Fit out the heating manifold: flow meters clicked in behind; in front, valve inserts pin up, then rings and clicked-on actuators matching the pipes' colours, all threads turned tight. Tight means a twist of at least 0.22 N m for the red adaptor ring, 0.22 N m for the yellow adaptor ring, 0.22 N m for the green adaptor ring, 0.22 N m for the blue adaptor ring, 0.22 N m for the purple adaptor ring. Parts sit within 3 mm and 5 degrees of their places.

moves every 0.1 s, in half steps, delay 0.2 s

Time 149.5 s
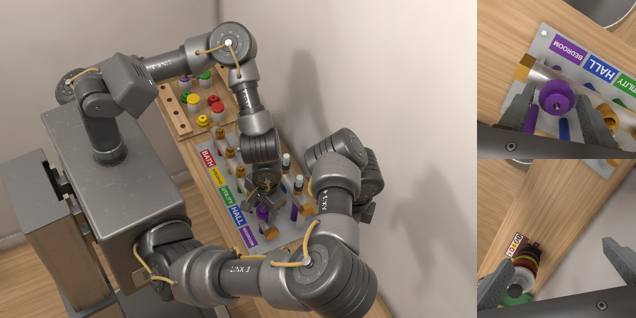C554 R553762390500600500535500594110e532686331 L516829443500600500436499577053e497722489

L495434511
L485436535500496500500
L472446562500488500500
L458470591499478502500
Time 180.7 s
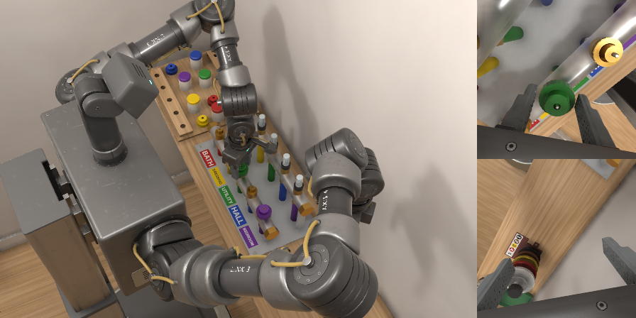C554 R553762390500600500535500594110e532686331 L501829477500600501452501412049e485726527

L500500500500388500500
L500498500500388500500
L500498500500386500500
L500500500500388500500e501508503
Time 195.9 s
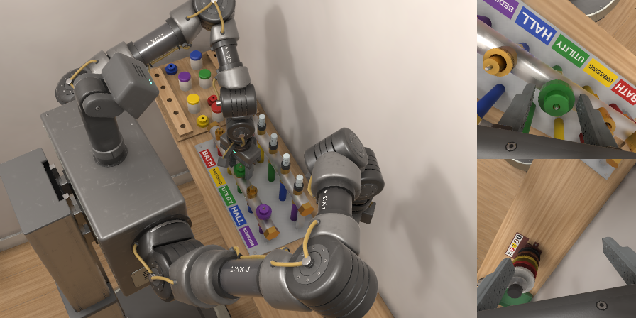C554 R553762390500600500535500594110e532686331 L500829477501600500429500571053e486723524

L500488500
L501472498
L499456502
L498446505500498500500
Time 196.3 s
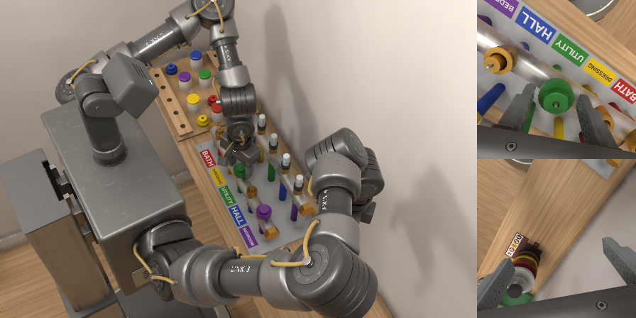C554 R553762390500600500535500594110e532686331 L500828478501600500429500570053e485722524

L488452527500486500500
L475470550499468502500
L465492574499442502500
L460508590500418500500e443504575
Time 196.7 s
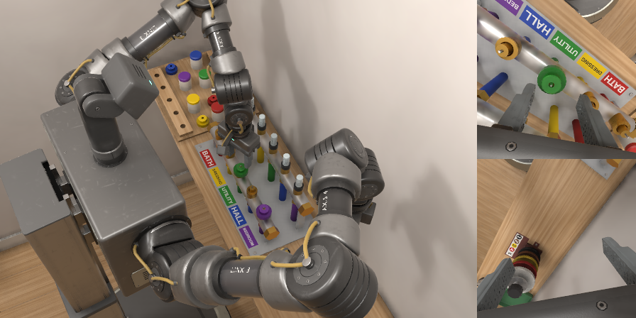C554 R553762390500600500535500594110e532686331 L499818481501600501424500566053e481714527

L457520597500406500500e436514579
L455522596500402500500e430520578
L457524592500402500500e427526575
L456522594500400500500e419534573
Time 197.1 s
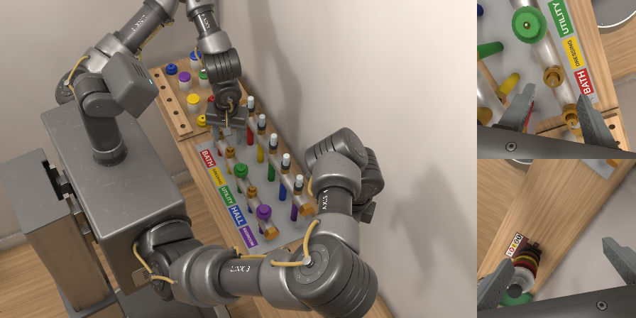C554 R553762391500600500535500594110e532686331 L490820499500600500401500512053e468715542

L456522594500402500500e410544574
L455524596499402502500e403546571
L458524595500402500500e403552560
L459524593502404501500e402548553
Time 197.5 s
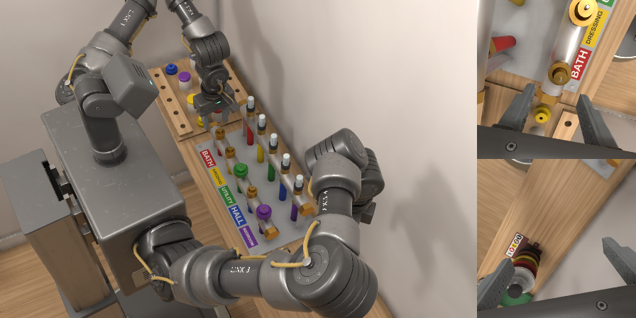C554 R553762390500600500535500594110e532686331 L481825519500600500417500444053e451722558

L461532583502418501500e418544538
L466542572500436500500e434538525
L478544549500460500500e460532515
L489536524e486532507
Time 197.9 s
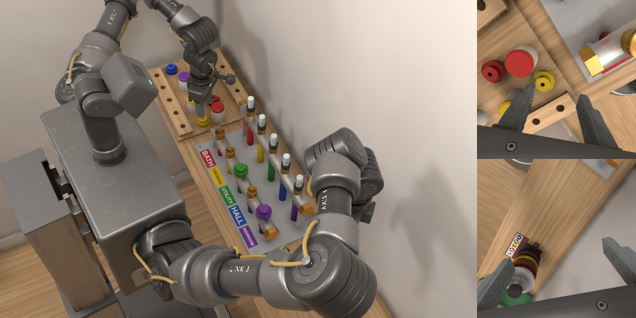C554 R553762390500600500535500594110e532686331 L472831537500600500467500405053e431732569

L499522508502496501500e498524504
hold
L501500498
hold
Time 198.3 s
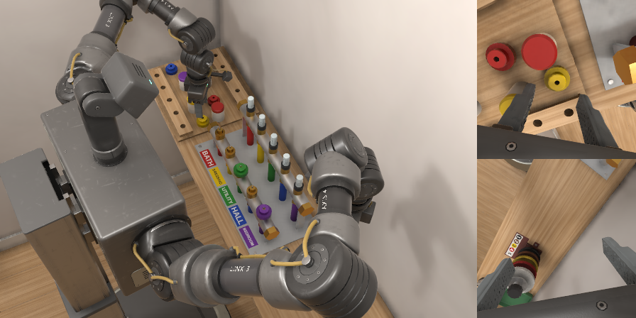C554 R553762391500600500535500594110e532686331 L470837542499600499480499402053e426738571

hold
hold
L498518499
L498536499501502498500
L498550499e500546504
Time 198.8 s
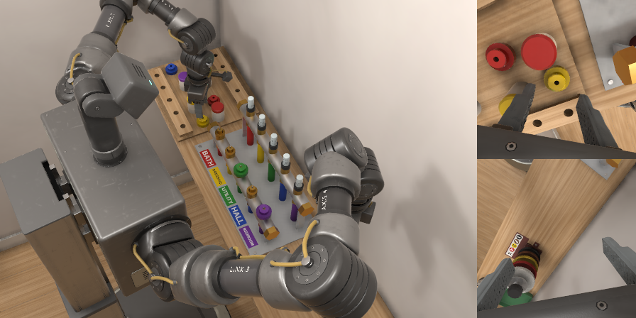C554 R553762390500600500535500594110e532686331 L470838542499600500480500402053e426739571

L500554500e500550504
L498554499e506546501
L500544500e506530501
L500526500
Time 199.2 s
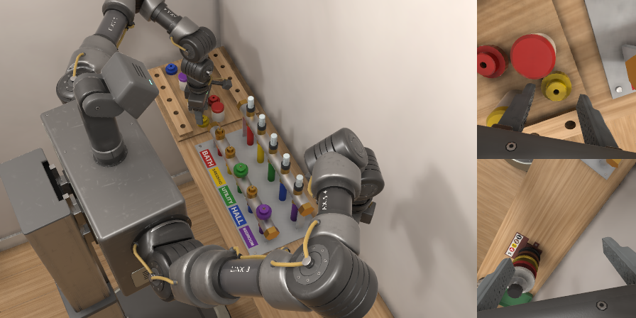C554 R553762390500600500535500594110e532686331 L470845542500600500479500402053e427747572

hold
hold
L498498499500500500478
hold
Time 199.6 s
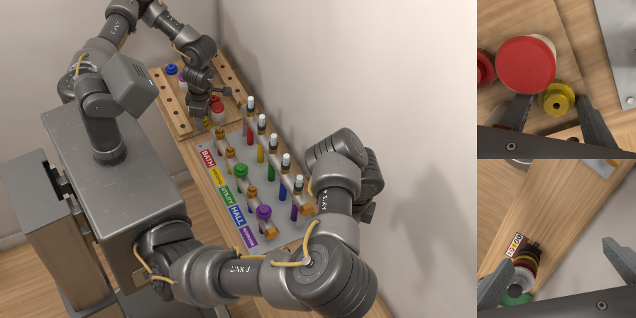C554 R553762390500600500535500594110e532686331 L470853542500600500479500402053e428751571

hold
hold
hold
L500500500
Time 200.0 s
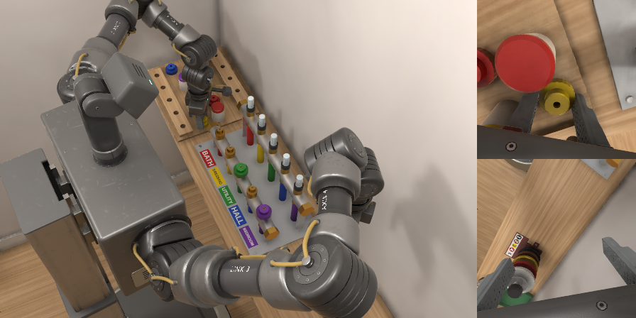C554 R553762390500600500535500594110e532686331 L470853542500600500479500402041e428751571

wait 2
L500484500
L500466500500498500500
L502446496500488500500
L503432493500474500500
L506426487500444500500
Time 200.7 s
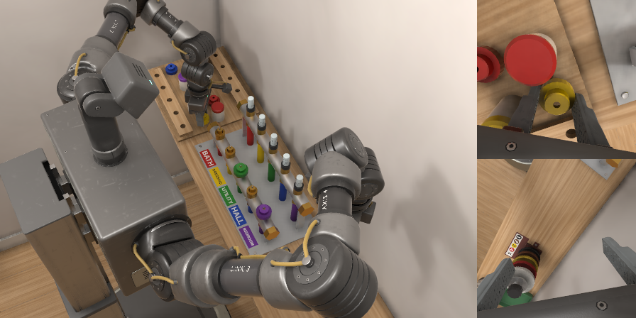C554 R553762390500600500535500594110e532686331 L470850542500600500480500402040e427749572

L509428480499416502500e506456496
L513436471499402502500e518458493
L519442462499396502500e532460488
L521452457499394502500e536464488
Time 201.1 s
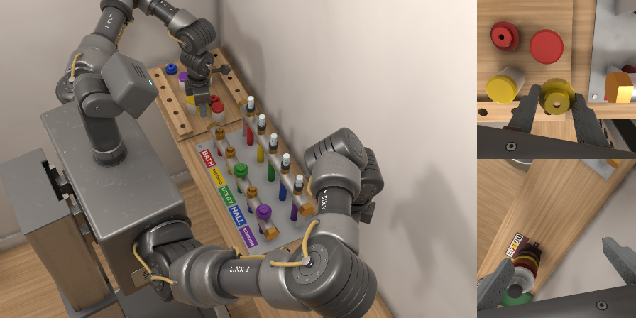C554 R553762390500600500535500594110e532686331 L471833539500600500526500403040e426741571

L521458452500396500500e544452480
L524464447500396500500e554450472
L527468444498394499500e555462470
L528474442497394501500e555472470
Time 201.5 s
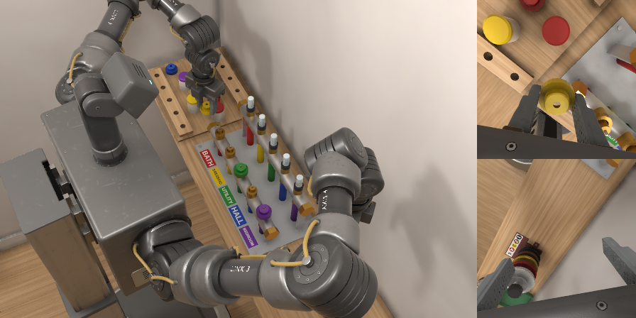C554 R553762390500600500535500594110e532686331 L476823530500600501585500447040e433732568

L529478441497396501500e558480467
L529484441500396500500e562480464
L529486441500396500500e557480464
L528486438498394499500
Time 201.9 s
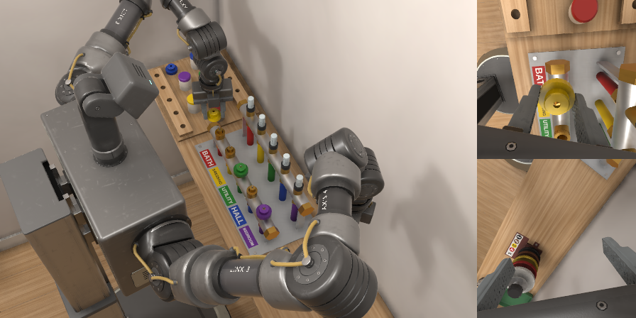C554 R553762390500600500535500594110e532686331 L482818517500600500598500520040e445725562

L528488436498394499500
L529494434500396500500
L531502435500404500500
L525522448498432499500e554512458
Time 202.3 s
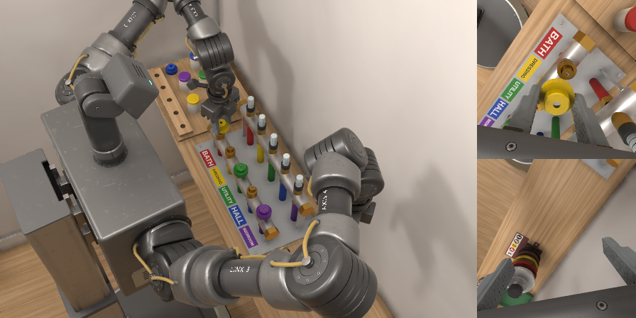C554 R553762390500600500535500594110e532686331 L487816506500600500564500576040e458722554

L518542464498462499500
L507546484498484499500
L502540495
L500522500
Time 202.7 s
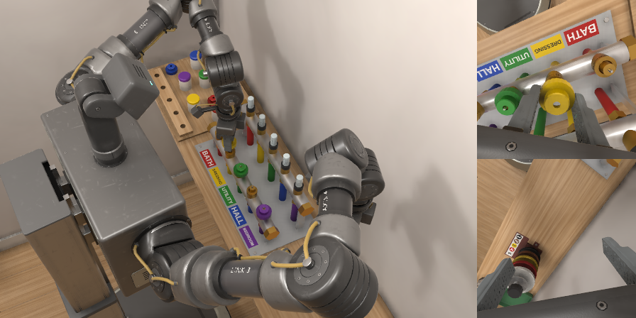C554 R553762390500600500535500594110e532686331 L493820495500600500519500598040e470724545

L498508499500500500500
L500500500
hold
hold
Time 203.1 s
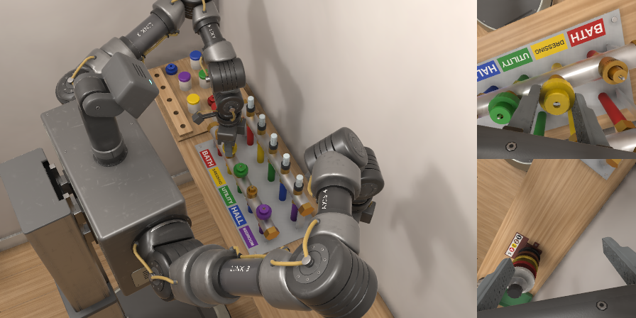C554 R553762390500600500535500594110e532686331 L493825494500600500517500599040e472729545

L499502502
L500506500
L500508500
L500510500
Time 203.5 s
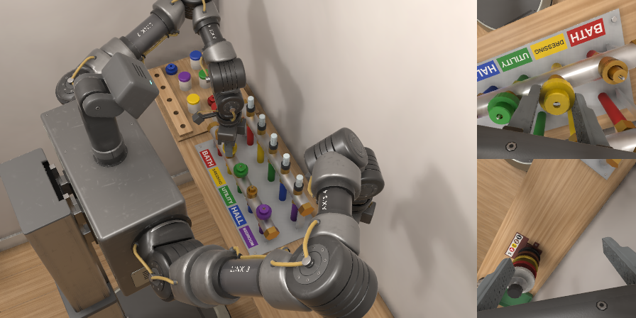C554 R553762390500600500535500594110e532686331 L493826494500600500517500599040e472729545

L500510500
L498510499
L498512499
hold
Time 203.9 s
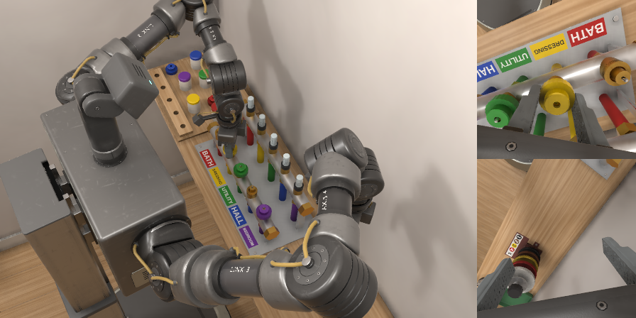C554 R553762390500600500535500594110e532686331 L493827494501600500517500599040e472731545

L498512499501500503500
hold
L500506500
L500502500500508500500
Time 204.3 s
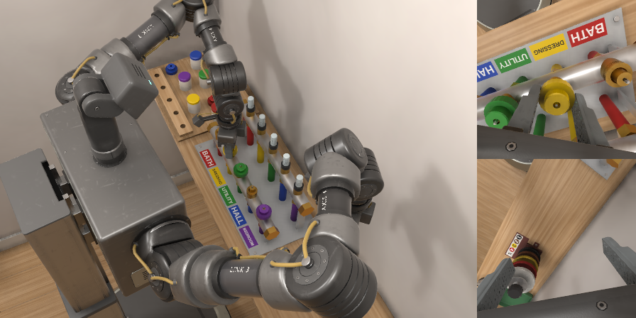C554 R553762390500600500535500594110e532686331 L493828494500600500517500599040e473731545

L500502500500546500500
L500502500500590500500e501496498
L500502500500612500500
L500502500500620500500
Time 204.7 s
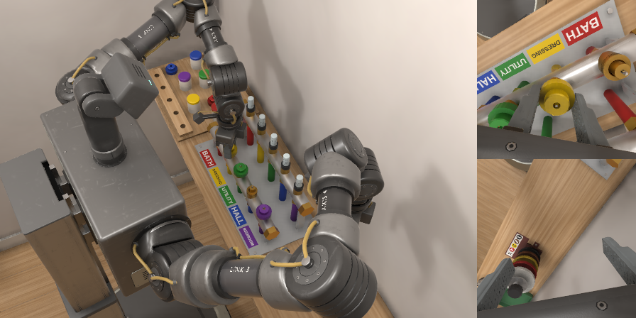C554 R553762390500600500535500594110e532686331 L493828494500600500537500593040e473732545

L500502500500618500500e501496498
L499502502500618500500
L499502502500618500500
L499502502500620500500e501496498
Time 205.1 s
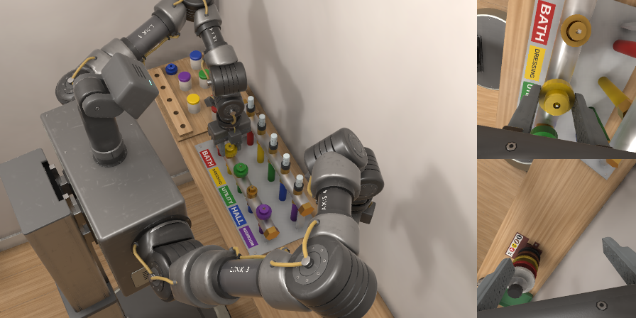C554 R553762390500600500535500594110e532686331 L493828494500600500594500533040e473731544

L499502502500618500500
L499502502500618500500
L499502502500616500500e501498498
L499502502500618500500
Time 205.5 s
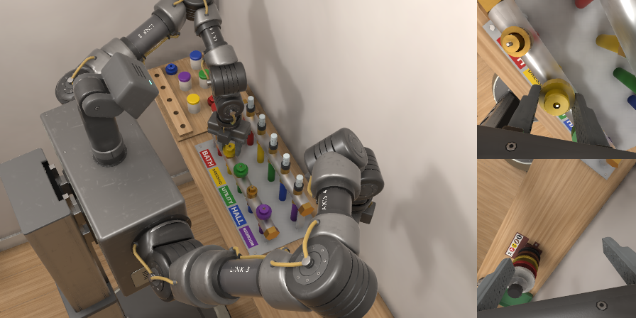C554 R553762390500600500535500594110e532686331 L493828494500600500592500460040e473730544

L499502502500618500500e499492497
L501502503500616500500
L502502501500618500500
L502502501500618500500
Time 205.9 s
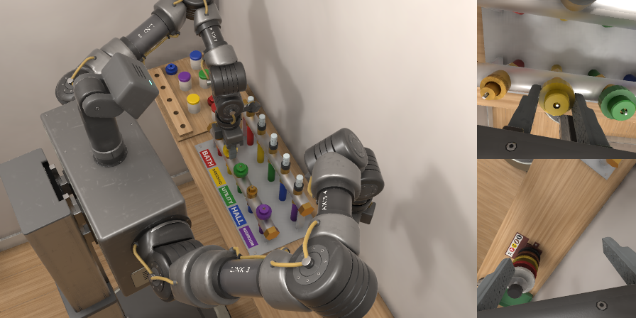C554 R553762390500600500535500594110e532686331 L493828494500600500521500402040e473729544

L502502501500618500500e503496499
L502502501500616500500
L502502501500618500500e502492496
L502502501500616500500
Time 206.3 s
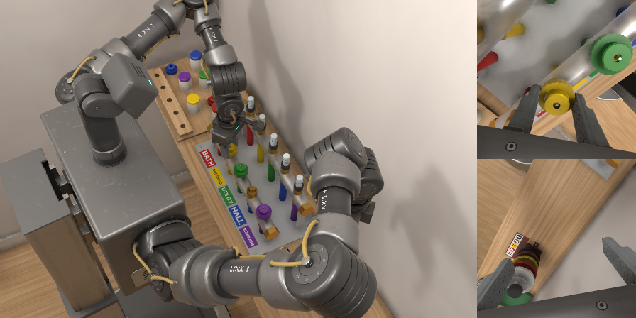C554 R553762390500600500535500594110e532686331 L493828495500600500440500420040e473728543

L502502501500618500500
L500500500500618500500
L501500498498618499500e500492496
L501500498500618500500
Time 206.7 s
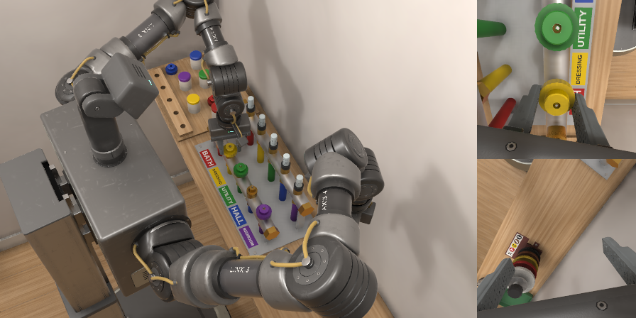C554 R553762390500600500535500594110e532686331 L493828495499600500400499492040e473727543

L501500498500616500500
L501500498500610500500
L500500500498568499500
L500500500498528499500
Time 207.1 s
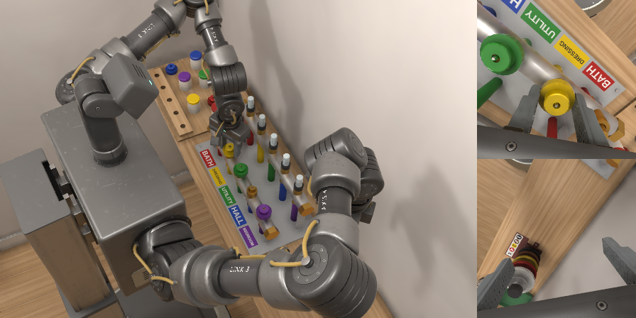C554 R553762390500600500535500594110e532686331 L493828495500600500428499569040e473726542

hold
hold
L500500500500500500510
hold
hold
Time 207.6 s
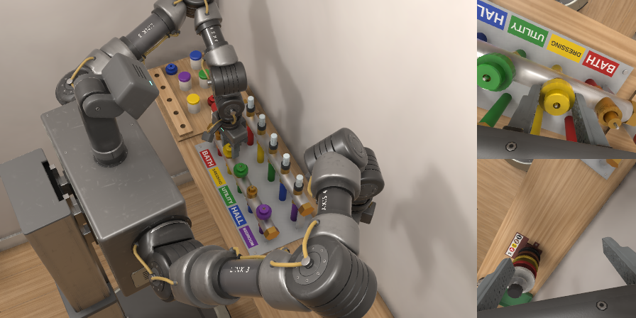C554 R553762390500600500535500594110e532686331 L493828495500600500444500583040e473726542

hold
L500500500500492500500
L500500500500454500500e500496500
L500500500500412500500
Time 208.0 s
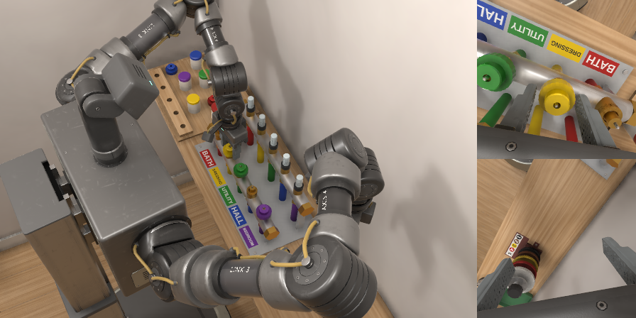C554 R553762390500600500535500594110e532686331 L493828495500600500445500583050e473726542

L500500500500390500500
L498500499500384500500e499502502
L498500499500384500500
L500500500500386500500
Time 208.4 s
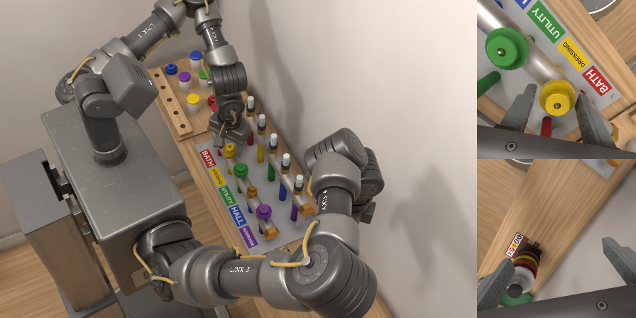C554 R553762390500600500535500594110e532686331 L493829495499600500410499544050e473727542

L500500500500384500500
L500498500500386500500e500502500
L500500500500384500500
L500500500500386500500
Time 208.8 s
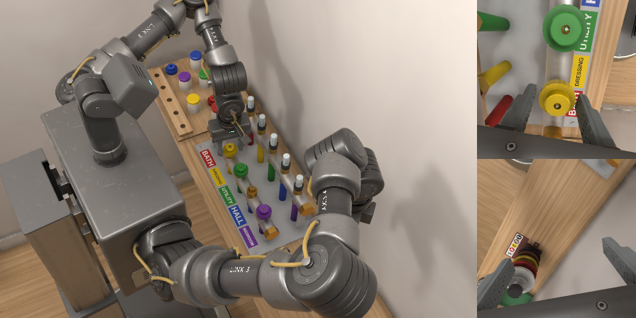C554 R553762390500600500535500594110e532686331 L493829495499600500404500473050e473728543

L498500499500384500500e500502500
L500498500500384500500
L500498500500384500500
L500500500500386500500
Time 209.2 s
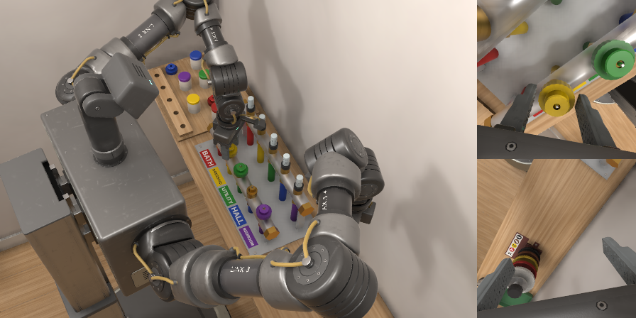C554 R553762390500600500535500594110e532686331 L493828494500600500465500406050e473728543

L500500500500384500500e501500498
L500500500500384500500
L498500499500384500500
L498500499500384500500
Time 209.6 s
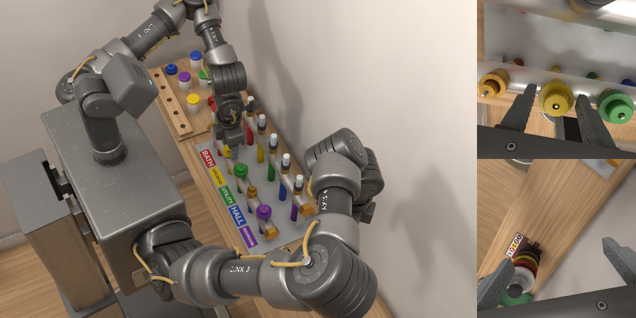C554 R553762390500600500535500594110e532686331 L493828494500600500546500411050e473729544

L499500502500384500500e500502500
L499500502500386500500
L500500500499386502500
L500500500499394502481e500500500
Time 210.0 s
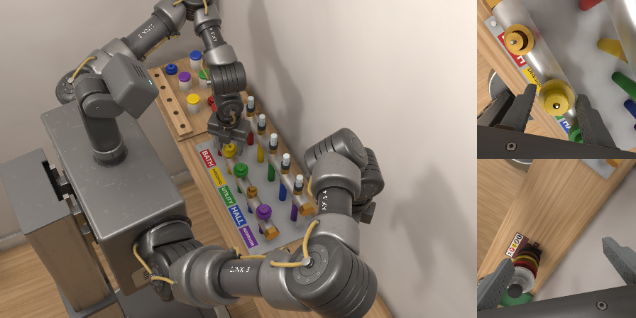C554 R553762390500600500535500594110e532686331 L493828494500600500594500466050e473730544

L500500500500432500500
L500498500500474500500
hold
L501500498500508500500
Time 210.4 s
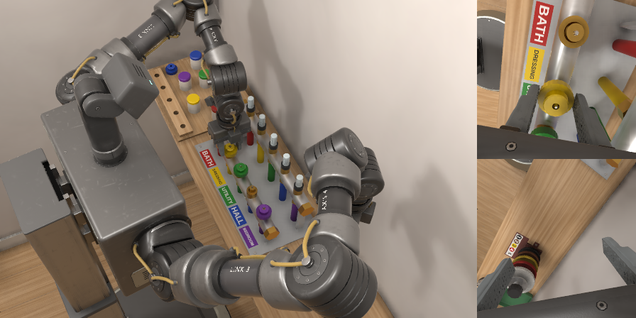C554 R553762390500600500535500594110e532686331 L493828495500600500590500544041e473730544

L501500498500548500500
L501500498500588500500
L501500498500610500500
L501500498500616500500e501492498
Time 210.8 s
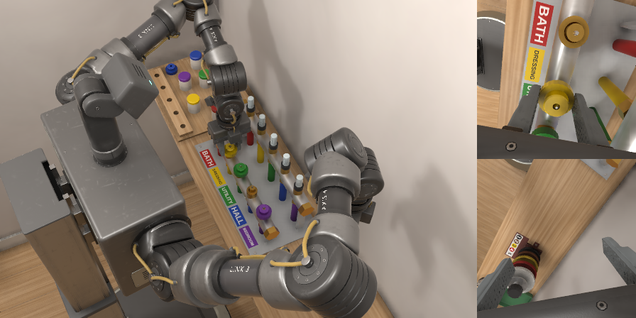C554 R553762390500600500535500594110e532686331 L493828495500600500594500533040e473730544

L501500498500616500500
L500500500500614500500
L498500499500614500500
L498500499500616500500e501494498
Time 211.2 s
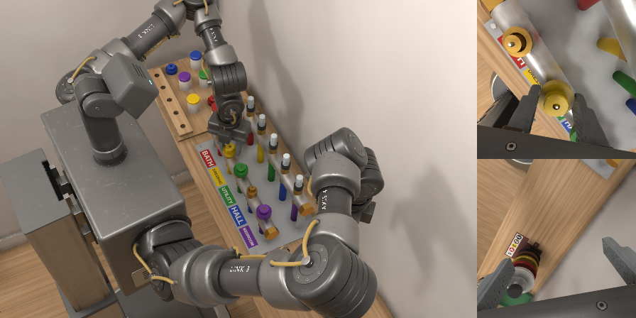C554 R553762390500600500535500594110e532686331 L493828495500600500589501454040e473729544

L498500499500616500500
L498500499500616500500
L498500499500618500500e500496500
L498500499500614500500
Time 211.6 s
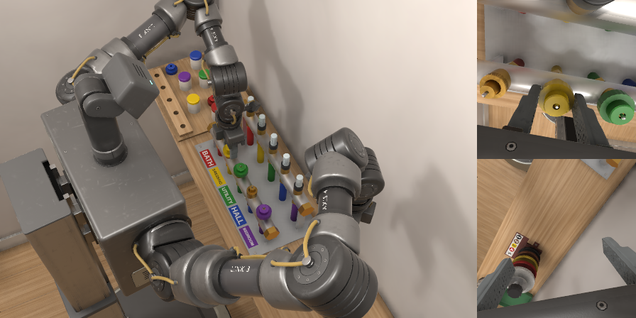C554 R553762390500600500535500594110e532686331 L493828495500600500536500407040e473729543

L498500499500616500500e501494498
L499500502500616500500
L499500502500616500500
L499500502500614500500e498492499
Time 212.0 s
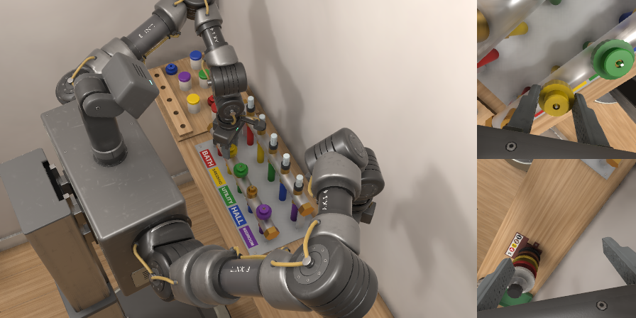C554 R553762390500600500535500594110e532686331 L493828494500600500454500411040e473728543

L499500502500614500500
L499500502500616500500
L499500502500616500500
L499500502500614500500e501494498
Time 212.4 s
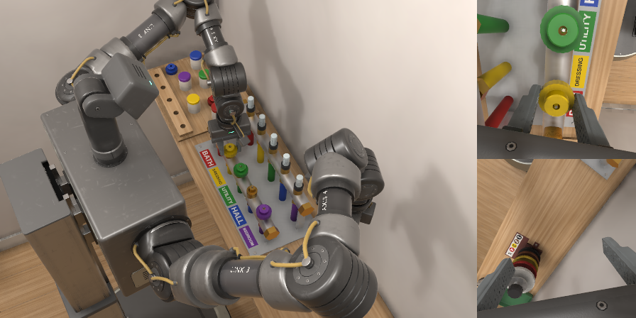C554 R553762390500600500535500594110e532686331 L493829494500600500401500485040e473727543

L501500503500616500500
L501500503500608500500
L501500503500568500500
L502500501500526500500
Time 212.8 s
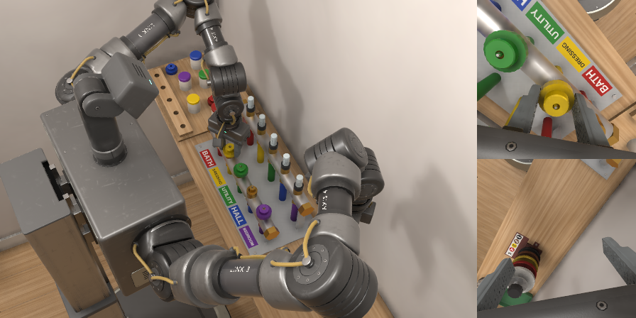C554 R553762390500600500535500594110e532686331 L493829494500600500423500563040e473727542

hold
hold
L502500501500500500510
L502500501500500500509
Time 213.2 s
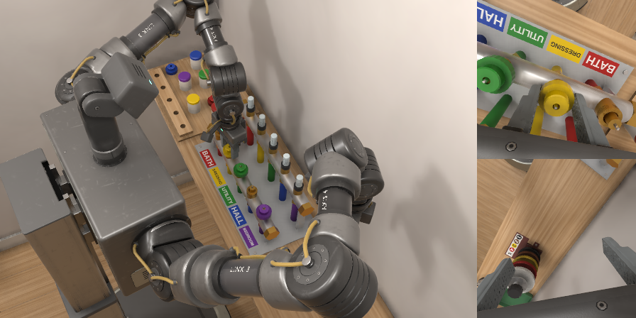C554 R553762390500600500535500594110e532686331 L493829494500600500446500584040e473727542

hold
hold
L500498500500492500500
L498498499500452500500e499492497
